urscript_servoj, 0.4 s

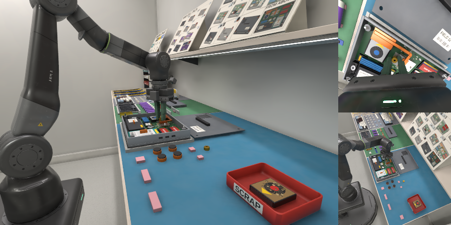R joints -27 25 85 0 70 169, 496 150 48, -1 0 -100, 62 -78 0, 17. Torso joints 257. Base. Camera 321 -582 256, 27 93 -24, 96 -29 -3
servoj([-0.4711, 0.4398, 1.4893, 0.0018, 1.2183, 2.9434])
rq_move(217)
set_torso([0.257])
set_base([0.000, 0.000, 0.0000])

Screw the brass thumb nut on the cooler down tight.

servoj([-0.4717, 0.4374, 1.4948, -0.0020, 1.2079, 2.5567])
rq_move(182)
set_base([0.000, 0.000, -0.0001])
